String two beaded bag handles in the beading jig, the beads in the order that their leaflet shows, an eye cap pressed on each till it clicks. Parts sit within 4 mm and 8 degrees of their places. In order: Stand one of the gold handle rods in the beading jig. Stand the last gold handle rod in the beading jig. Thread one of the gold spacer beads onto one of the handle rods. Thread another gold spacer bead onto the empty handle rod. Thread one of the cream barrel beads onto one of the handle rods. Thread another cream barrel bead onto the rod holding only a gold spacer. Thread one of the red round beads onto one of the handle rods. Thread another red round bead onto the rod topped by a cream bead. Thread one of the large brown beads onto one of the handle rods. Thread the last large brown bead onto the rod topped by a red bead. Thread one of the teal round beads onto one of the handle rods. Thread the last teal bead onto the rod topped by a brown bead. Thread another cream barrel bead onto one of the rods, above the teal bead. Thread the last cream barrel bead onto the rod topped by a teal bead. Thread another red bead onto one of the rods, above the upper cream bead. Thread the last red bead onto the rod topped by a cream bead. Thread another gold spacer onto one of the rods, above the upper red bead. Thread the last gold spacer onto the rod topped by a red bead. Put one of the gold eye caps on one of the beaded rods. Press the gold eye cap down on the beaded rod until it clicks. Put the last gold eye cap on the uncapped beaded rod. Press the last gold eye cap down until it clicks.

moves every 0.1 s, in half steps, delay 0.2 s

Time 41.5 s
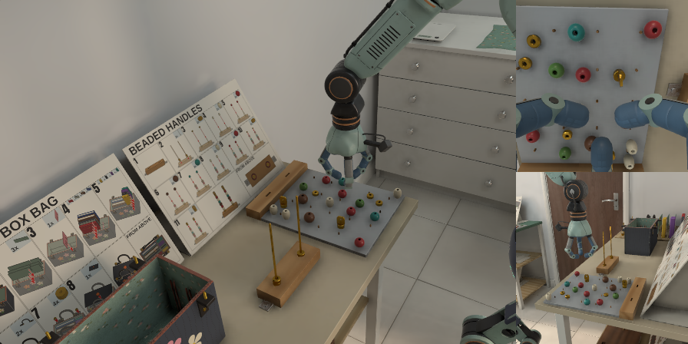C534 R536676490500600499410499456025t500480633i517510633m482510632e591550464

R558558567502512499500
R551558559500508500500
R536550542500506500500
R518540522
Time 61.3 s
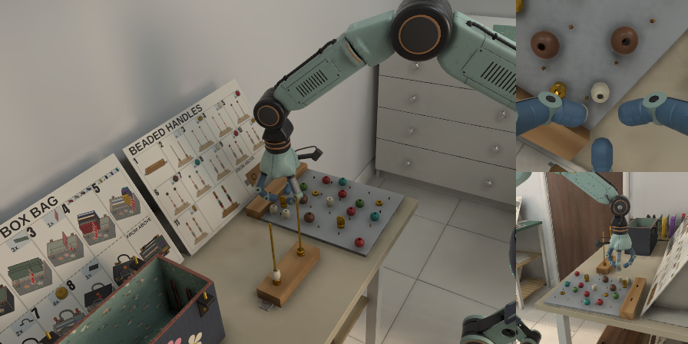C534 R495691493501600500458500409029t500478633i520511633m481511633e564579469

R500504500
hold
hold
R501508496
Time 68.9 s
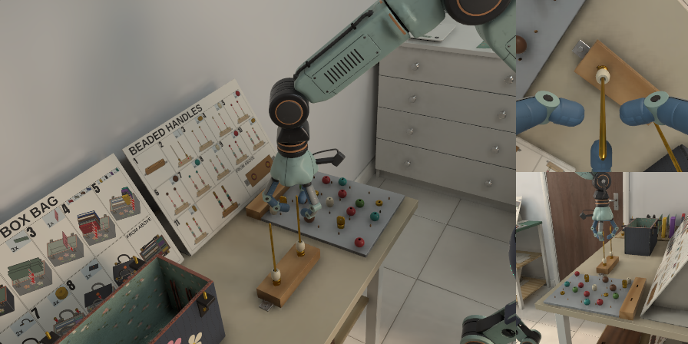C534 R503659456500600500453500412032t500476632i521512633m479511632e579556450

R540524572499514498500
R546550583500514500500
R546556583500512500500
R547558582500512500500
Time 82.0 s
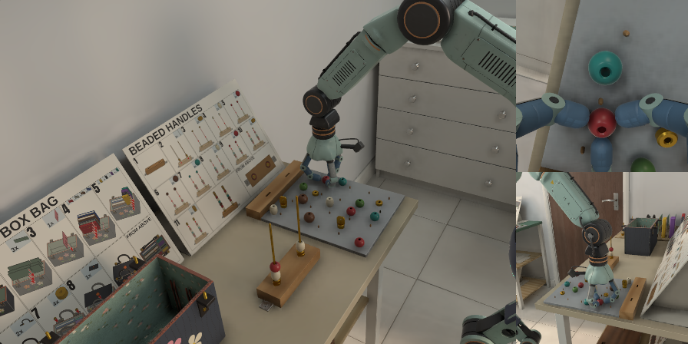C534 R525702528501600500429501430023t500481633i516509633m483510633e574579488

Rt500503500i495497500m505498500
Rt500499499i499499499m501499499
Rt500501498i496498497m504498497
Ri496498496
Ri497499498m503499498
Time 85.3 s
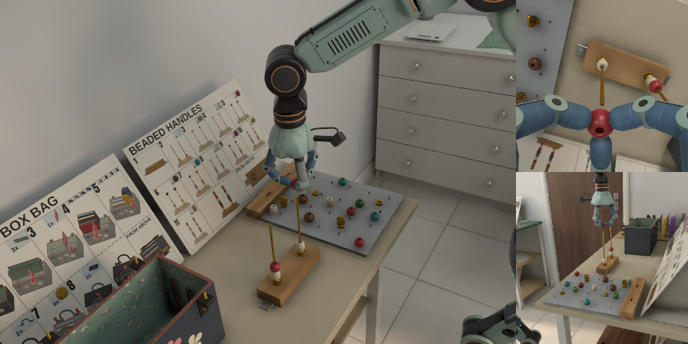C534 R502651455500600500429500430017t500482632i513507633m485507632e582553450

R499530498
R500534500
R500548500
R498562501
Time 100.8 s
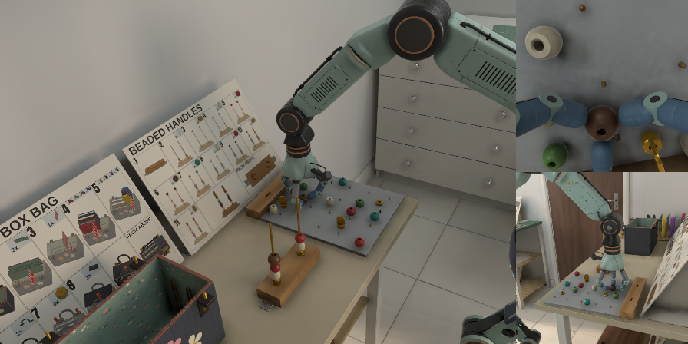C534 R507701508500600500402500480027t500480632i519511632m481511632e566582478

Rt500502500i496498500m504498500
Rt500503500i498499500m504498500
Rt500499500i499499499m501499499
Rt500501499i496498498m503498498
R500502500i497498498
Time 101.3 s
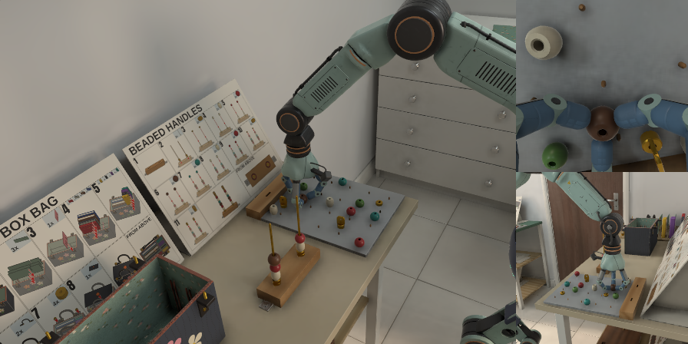C534 R507701508500600500402500480022t500482633i517510633m484509633e566581478

Rt500501499i498499499m502499499
hold
R500494500
R500484500
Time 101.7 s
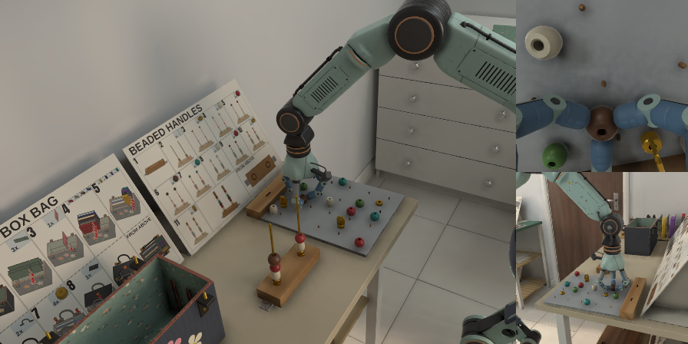C534 R507701508500600500402500480022t500481632i516509632m484509632e566582478

R499464498
R500442492
R498428476
R496424455
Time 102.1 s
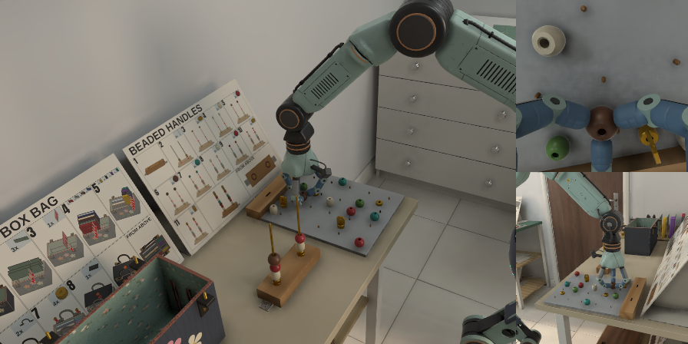C534 R507694507500600500402500480022t500481632i516509632m484509632e569577476

R494428439
R493430429t500502499i498498498m503499498
R493434427i497498498
R493436427
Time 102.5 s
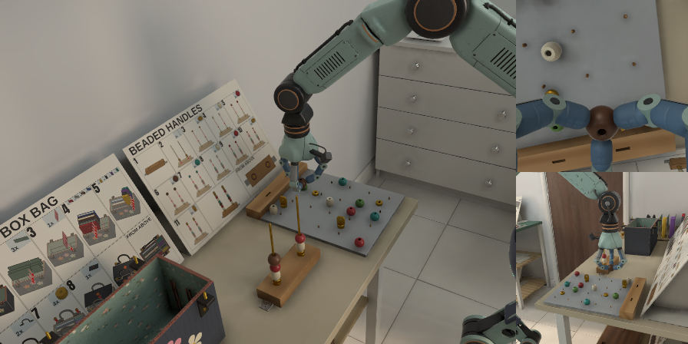C534 R506679496500600500402500480022t500481632i516509632m484509632e574566468

R493436427
R493434427
R492436425
R491440424
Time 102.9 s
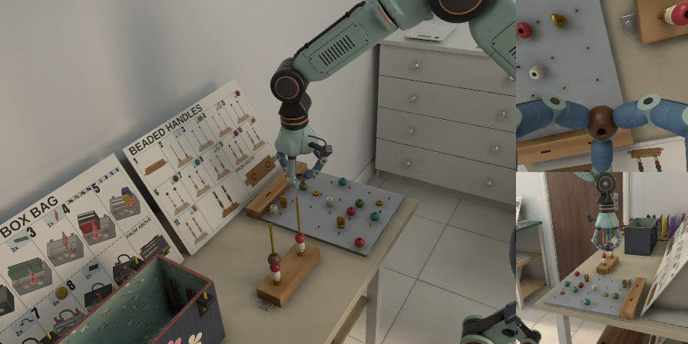C534 R504663478500600501402500480022t500481632i517509632m484509632e579558459

R491448422
R491462424
R493480438
R495492460
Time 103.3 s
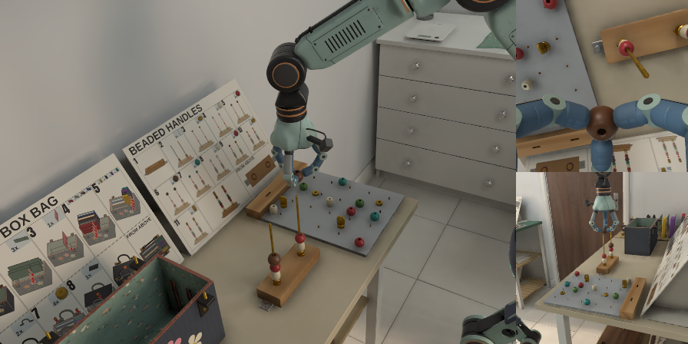C534 R503651461500600500402500480022t500481632i517509632m484509632e582553452

R498500478
hold
hold
hold
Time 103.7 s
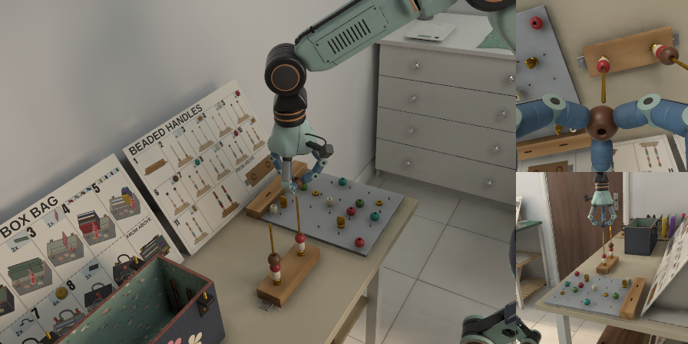C534 R502651455500600500402500480022t500481632i517509632m484509632e582553450

R498512501
R498524499m502498499
R500530500
R500534500
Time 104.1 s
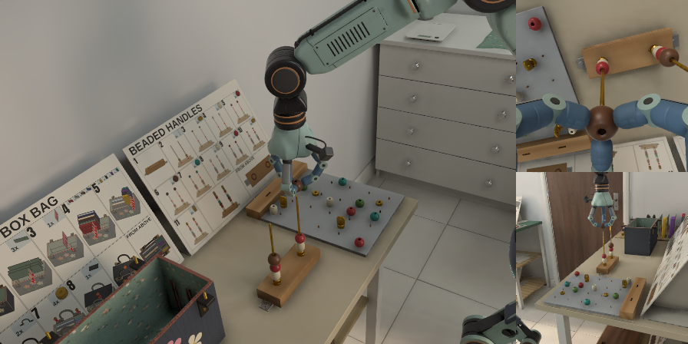C534 R502654455500600500402500480022t500481632i517509632m484509632e581554450

R500548500
R498564501
R498574501
R500580500
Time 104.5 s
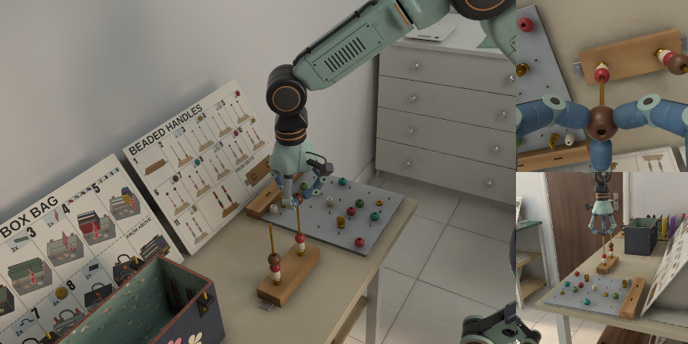C534 R502666455501600500402501480021t500481632i516509632m484508632e577557450

R500566500
R500546500
R500520500
hold
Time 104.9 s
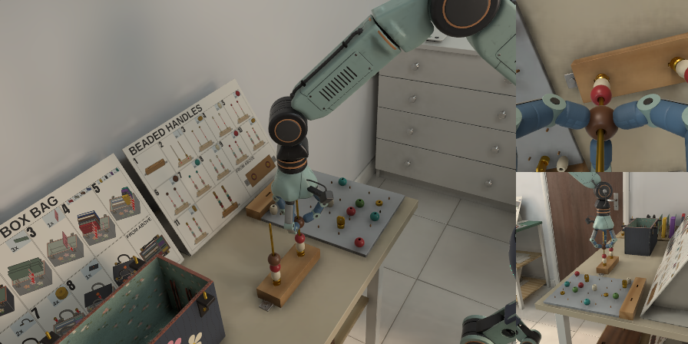C534 R502679455501600500402501480022t500481632i516509632m484508632e572563451

R500500500
R500500500i498498499
Ri499498499m502499499
Rt500501500i499499500m501500500
Rt500499500i501501500m499501500
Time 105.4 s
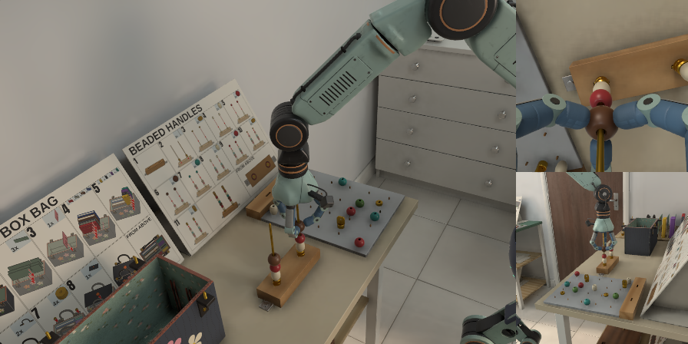C534 R502679455500600500402500480022t500481632i517509632m484509632e571563451

Rt500496500i503502500m497502500
Rt500496500i503502500m496502500
Ri503502500m496502500
hold
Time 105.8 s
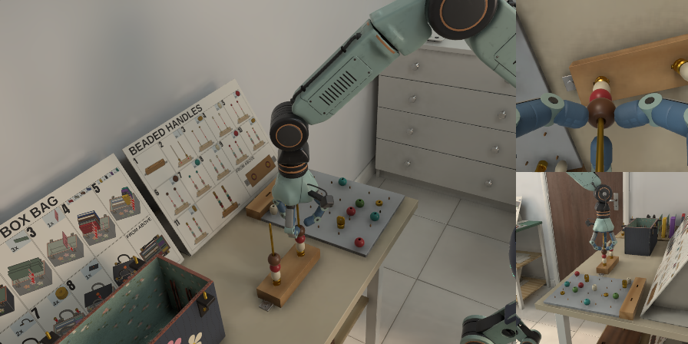C534 R502679455500600500402500480028t500477632i519511632m481510632e572563451

Rt500499500i501501500m499501500
R500498500
R500488500
R500474500
R500450500
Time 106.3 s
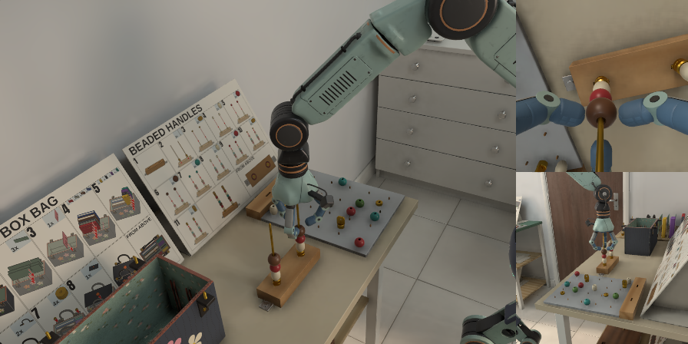C534 R502678455500600500402500480031t500476632i520512632m479511632e572563451

R500428500
R502412501
R506406507
R517432533
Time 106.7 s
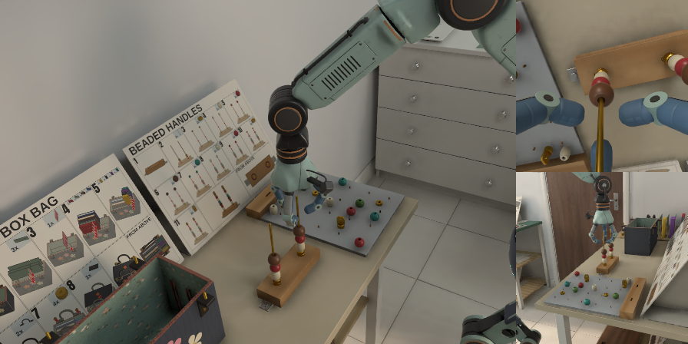C534 R502666455500600500402500480031t500476632i520512632m479511632e578557450

R530468562
R538504579
R542530584
R541544582
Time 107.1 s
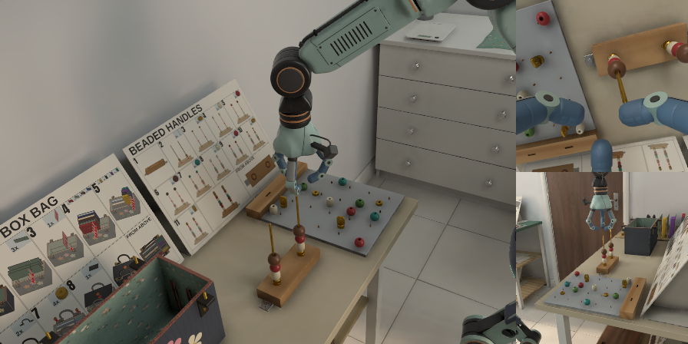C534 R507654464500600500402500480031t500476632i520512632m479512632e585552454

R539548581
R541550580
R540550578
R538550579
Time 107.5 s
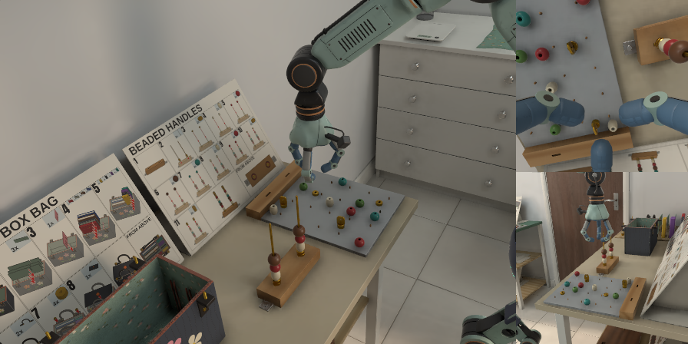C534 R517665485500600499402500480031t500476632i520512632m479512632e585553462

R538550579
R541552580
R540552578
R540552578
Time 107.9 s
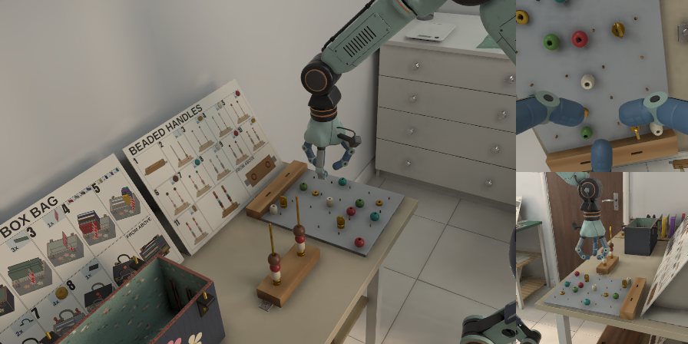C534 R524675501500600500402500480031t500476632i520512632m479512632e584557471

R537550575
R533552568
R525550553
R515542531
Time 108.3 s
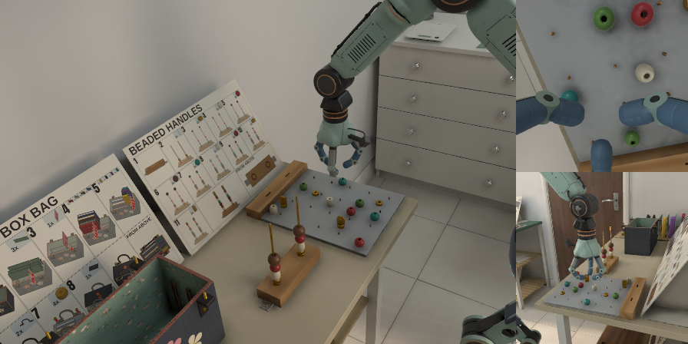C534 R532686518501600500402500480031t500476632i520512632m479512632e582564481

R507530511
R502514501
R500504500
hold
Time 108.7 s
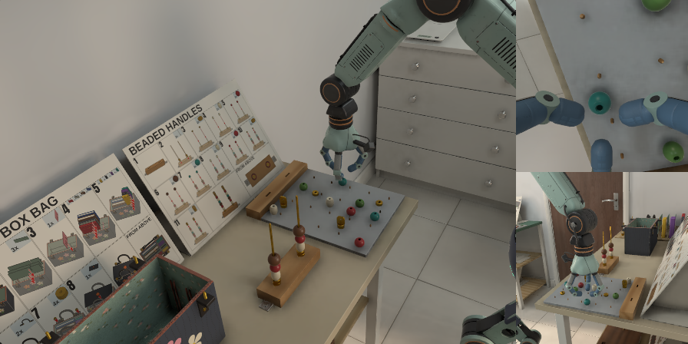C534 R535695524501600500402501480031t500476632i520512632m479512632e581568485

hold
R501514502
R501530504
R501534502
R498528501
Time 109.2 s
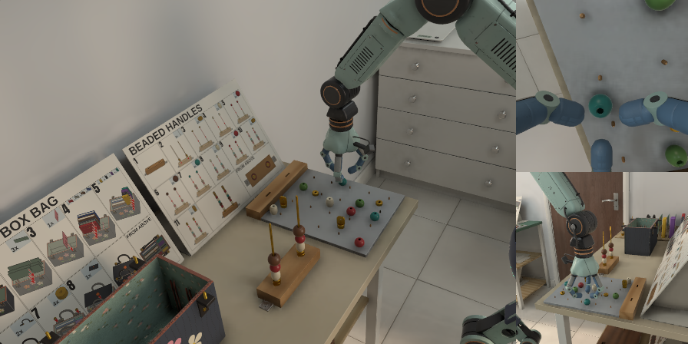C534 R535697524501600500402501480031t500476632i520512632m479512632e580570486

R500516500
hold
hold
hold
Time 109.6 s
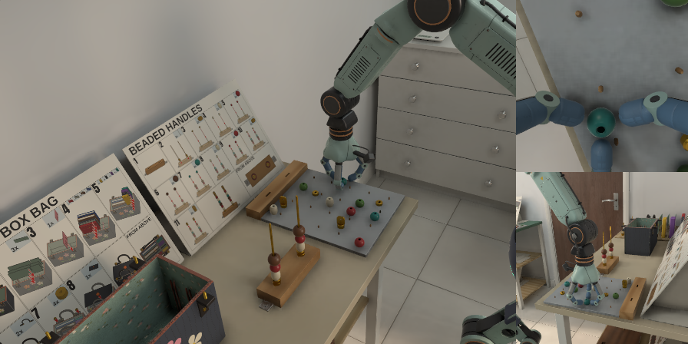C534 R535702524501600500402501480031t500476632i520512632m479512632e578572487

Rt500506500i496498500m504498500
hold
Ri496498500m504498500
Rt500503500i496498500m504498500
Rt500503500i496498500m504498500
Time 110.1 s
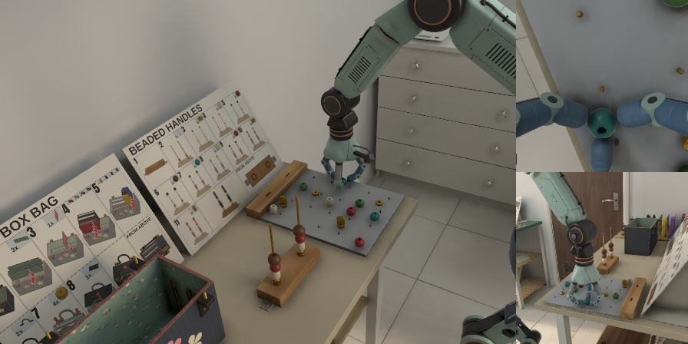C534 R535702524501600500402501480024t500481632i518510632m482510632e578572487

Rt500503500i496498500m504498500
Rt500499500i499500500m501500500
Rt500501499i497498498m503498498
Rt500501498i497498497m503498497
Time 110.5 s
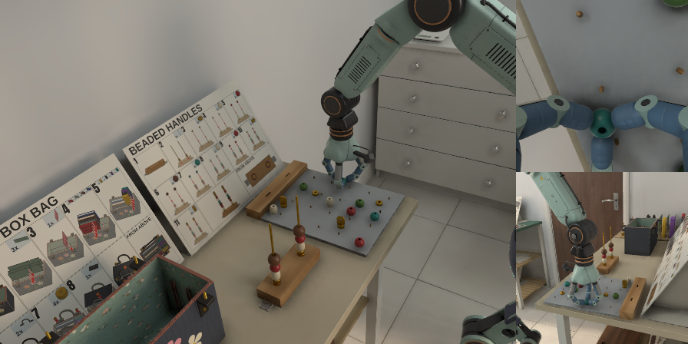C534 R535702524501600500402501480018t500483633i515509633m486508633e578572487

Rt500503498i496497497m504498497
Ri496498498m504498498
hold
R498494501
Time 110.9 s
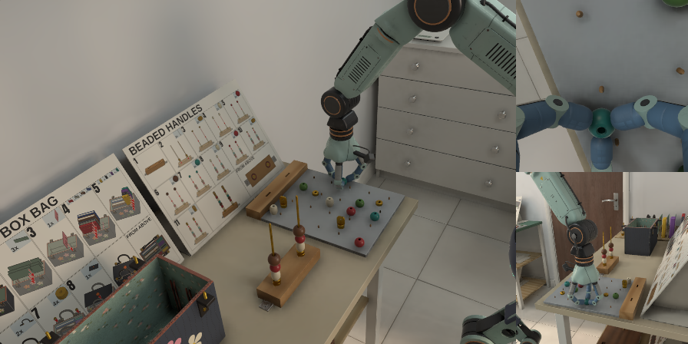C534 R535702524501600500402501480017t500483632i514508632m486508632e578572487

R500480500
R499458496
R494436487
R483426467500498500500
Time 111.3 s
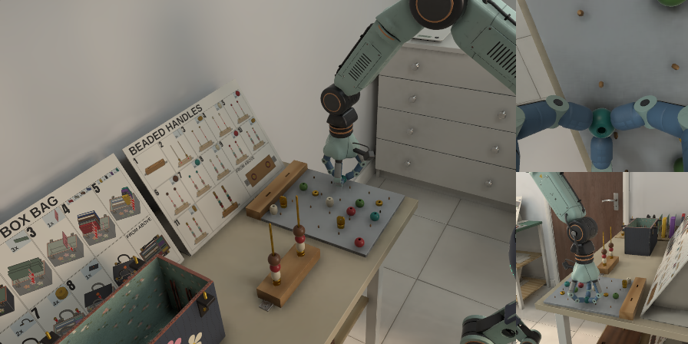C534 R535695524500600500402500480017t500483632i514508633m486508632e580569486

R470430442500496500500
R459440426499494498500
R456446421498494499500
R455448419498494501500
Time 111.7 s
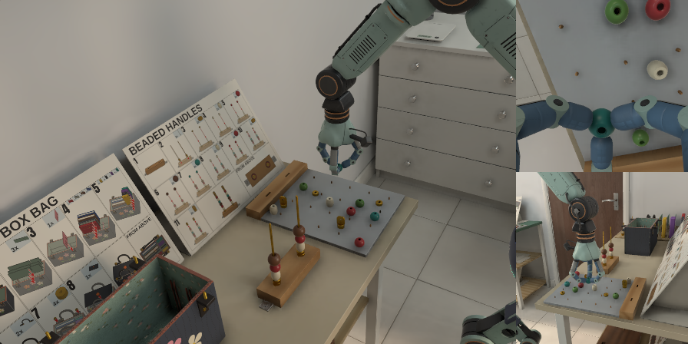C534 R528680510501600501403501477017t500483632i514508633m486508632e583560476

R454448417500494500500
R454448417500496500500
R455450419498496501500
R454448417498494501500
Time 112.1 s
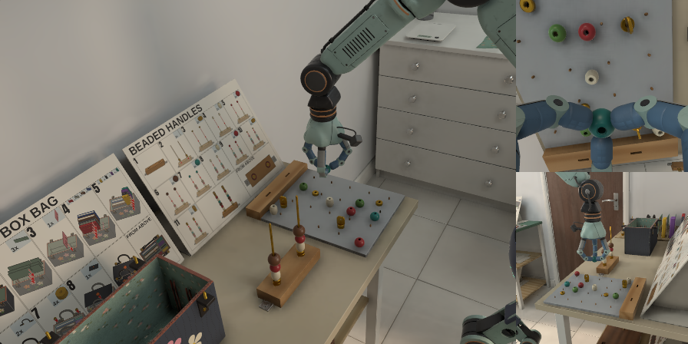C534 R519670494500600501404501474017t500483632i514508633m486508632e584555466

R454448417498494501500
R454448417500494500500
R454452417500494500500
R451460414498494499500
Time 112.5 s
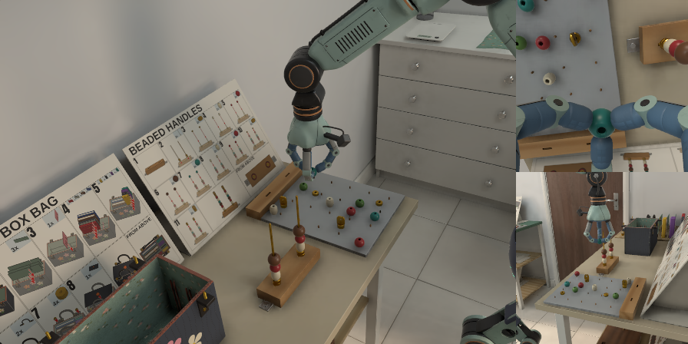C534 R508657473500600501405500469017t500483632i514508633m486508632e584553457

R450468410498494499500
R450478408498494501500i497497498
R450488408500494500500
R451496412500496500500
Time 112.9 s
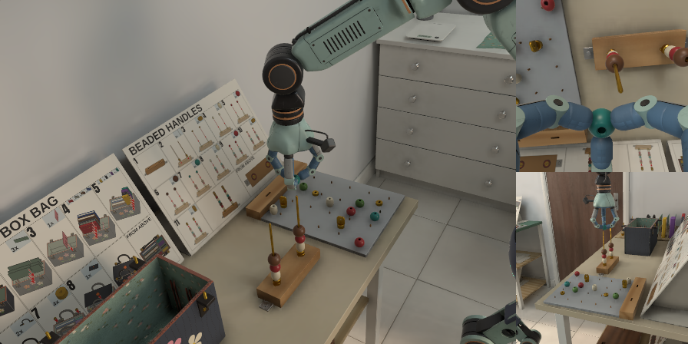C534 R498651452501600500407501464017t500483632i514508633m486508632e580555450

R453502418498496501500
R461502432
R475502455
R487502477
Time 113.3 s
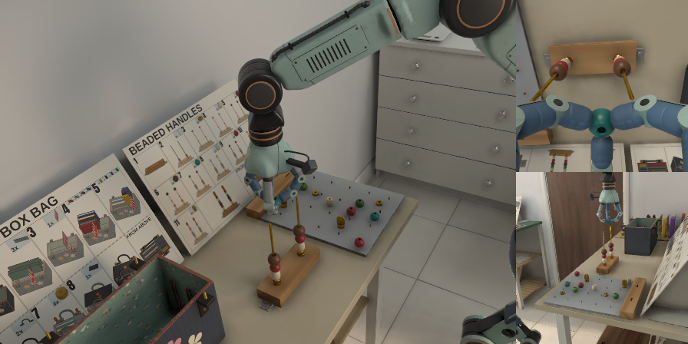C534 R489651436501600500407501462017t500483632i515508633m486508632e572562443

hold
R499500498
hold
hold
R501512502
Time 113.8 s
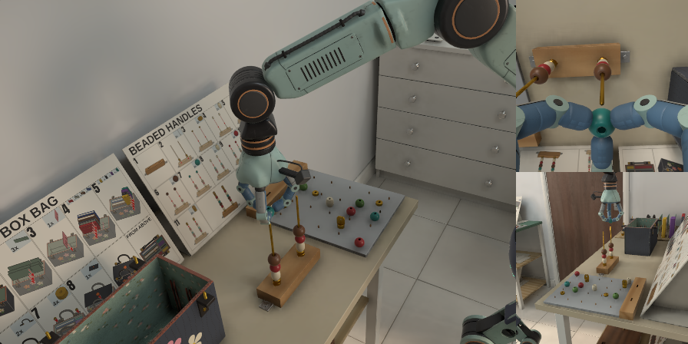C534 R488651434501600500407501462017t500483632i515508633m486508632e571563441

R501526502t500502499m503497498
R500532500
R498534501
R500544500
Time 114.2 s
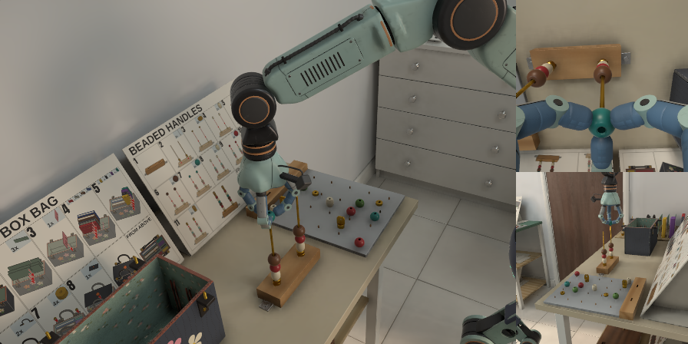C534 R488656434501600500407501462017t500483632i514508633m486508632e570564441

R500556500501500502500
R500566500
R500568500
R498554501
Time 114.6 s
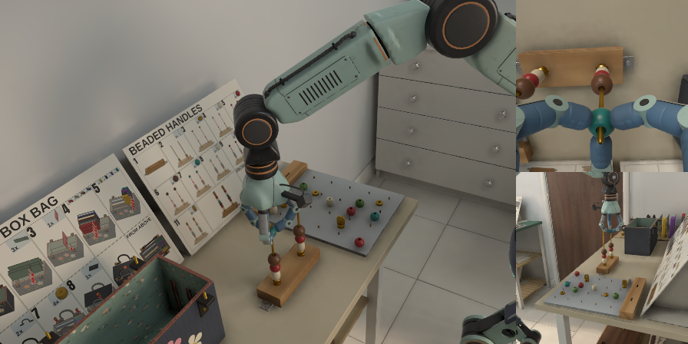C534 R488668434500600500407500462017t500483633i514508633m486507632e567568441

R500538500
R502520499
hold
hold
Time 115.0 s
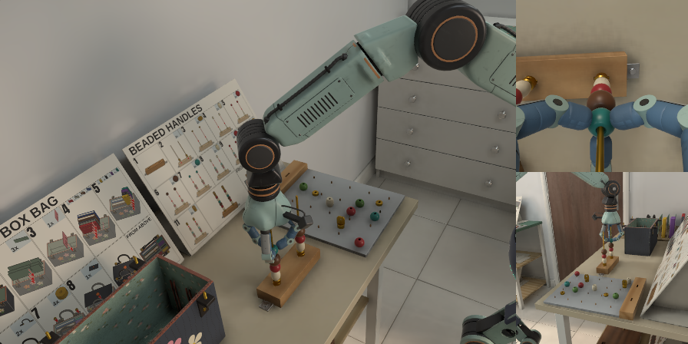C534 R488677434500600500407500462017t500483633i514507633m486507632e564572441

hold
Rt500501499i498499499m501499499
Rt500500501i499500500m501500500
Rt500498500i502501500m498501500
Rt500496500i504502500m496502500
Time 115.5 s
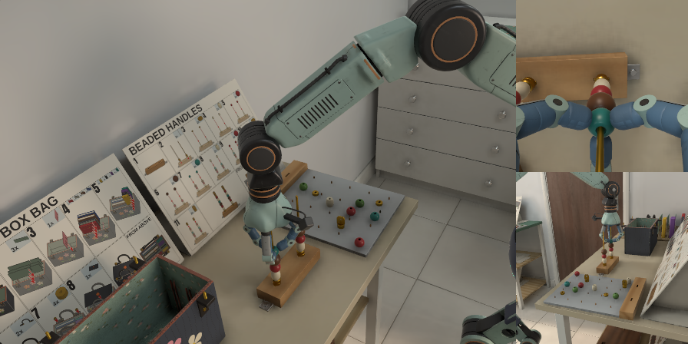C534 R488677434500600500407500462017t500482633i514508633m486507632e564572441

Rt500493500i507504500m493504500
Rt500495500
Ri503502500m497503500
Ri501501500
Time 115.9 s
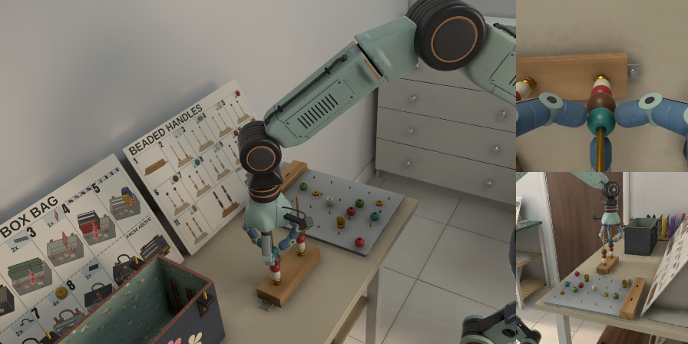C534 R488677434500600500407500462030t500476633i520511633m480510633e564572441

R500494500
R500480500
R500458500500502500500
R500432500500504500500
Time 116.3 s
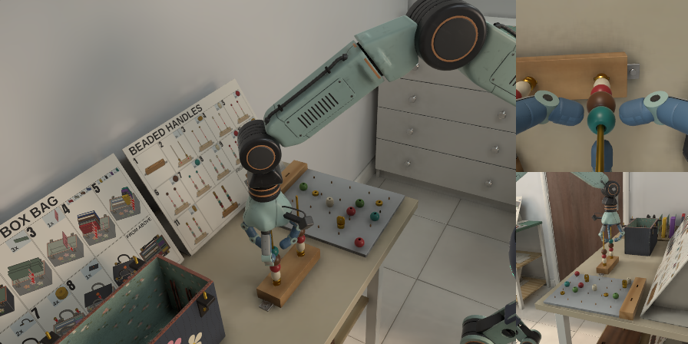C534 R488675434500600500407500462032t500475633i521512633m479512633e565571441

R502412501500510500500
R505400505499518498500
R524416518499524498500
R553450542500526500500
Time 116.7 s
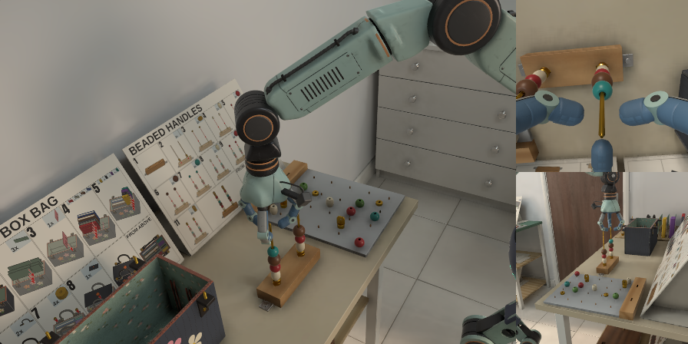C534 R489654435500600500404500472032t500476633i521512633m479512633e570564441

R574482559500526500500
R582506565499526498500
R580524565501526498500
R579538561501526498500
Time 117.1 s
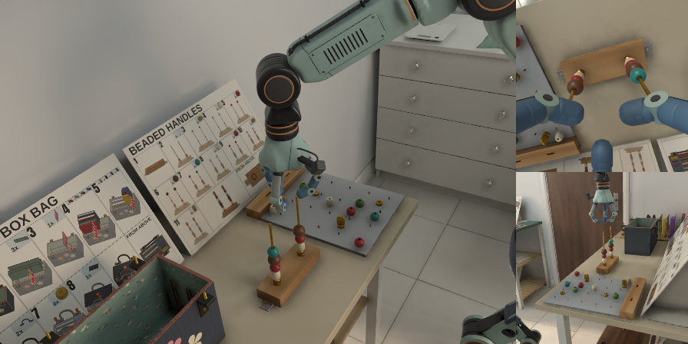C534 R502651446500600499401500490032t500476633i521512633m479512633e583553447

R574548559500524500500
R569554556500524500500
R569560556501526498500
R567562554501526498500
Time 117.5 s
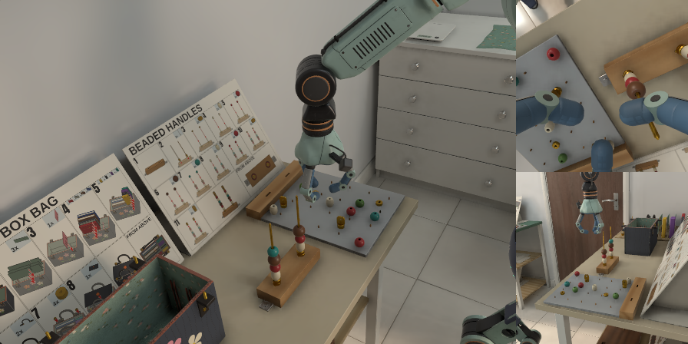C534 R519661460500600499400500509032t500476633i521512633m479512633e590548452

R566562552502524499500
R569562554500524500500
R569562554500526500500
R569564554502526499500
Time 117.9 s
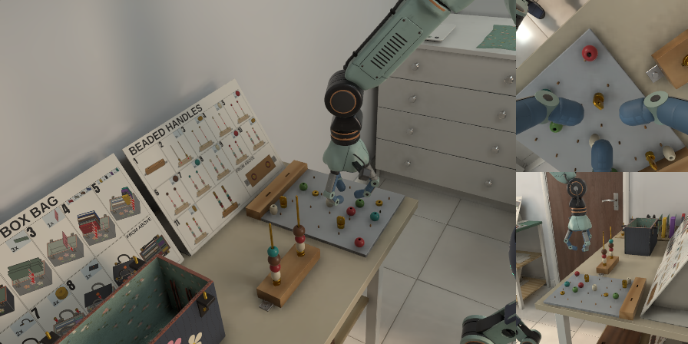C534 R536676474500600499405500531032t500476633i521512633m479512633e591548457

R561562550502522499500
R553560542500518500500
R540554531500512500500
R519540516
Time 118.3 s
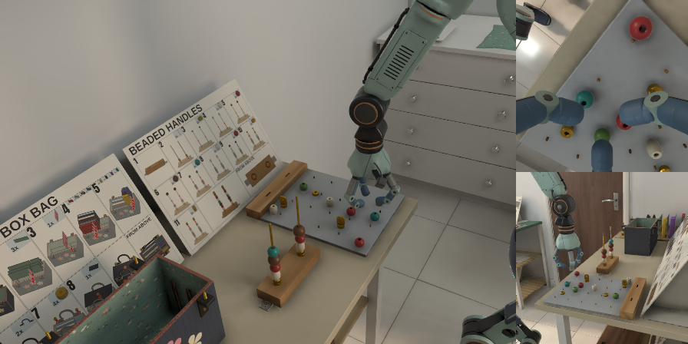C534 R548690484500600499411500545032t500476633i521512633m479512633e589551464

R505524505
R500510500502500499500
hold
hold
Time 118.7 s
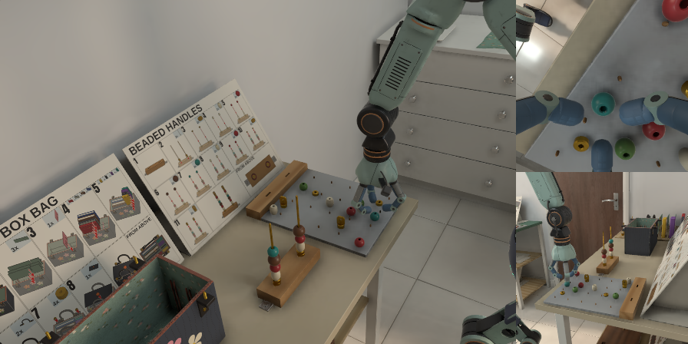C534 R550695485500600500411500546032t500476633i521512633m479512633e586554467

hold
R499514498
R498528499
R498532501
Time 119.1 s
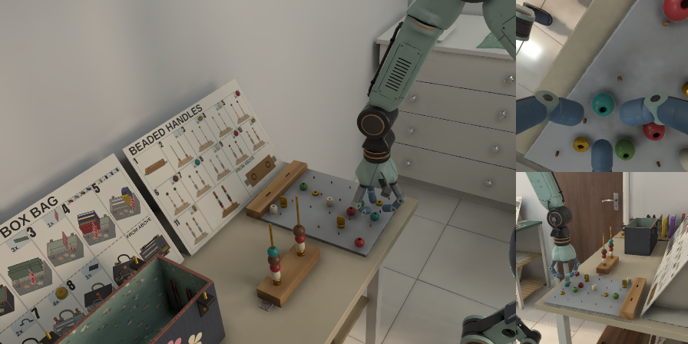C534 R550696485500600500411500546032t500476633i521512633m479512633e585555468

R499528502
R500516500
hold
R500500500
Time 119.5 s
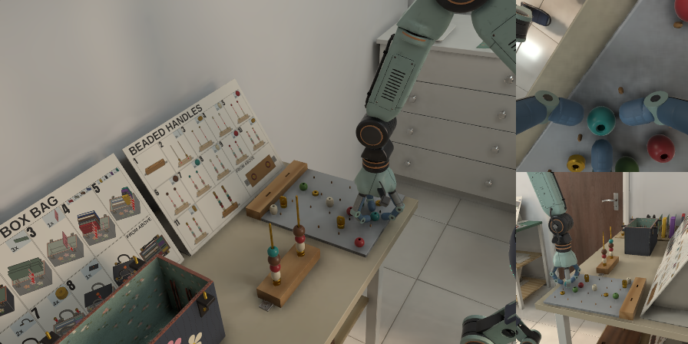C534 R550702485500600500411500546032t500476633i521512633m479512633e581559469

hold
Rt500506500i495498500m504497500
hold
Ri495498500m504498500
Rt500504500i495497500m504498500
